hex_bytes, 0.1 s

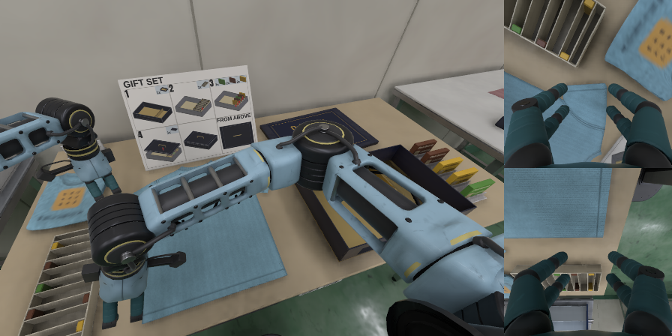R -235 454 107, -32 94 -10, 29 -1 -96, 55, tips 19 -36 131, 19 36 131, -19 36 131, -19 -36 131. L -385 451 338, -10 99 -10, -71 0 71, 56, tips 19 36 131, 19 -36 131, -19 -36 131, -19 36 131. Base. Head -17 46. Camera 553, 0 72 69, 100 0 0

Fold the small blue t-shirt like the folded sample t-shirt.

81A7FE84480080080080A8008008008008008008008008008008008007F58018557F380D7FE7E3800800800800800800800800800800800800800800800800800
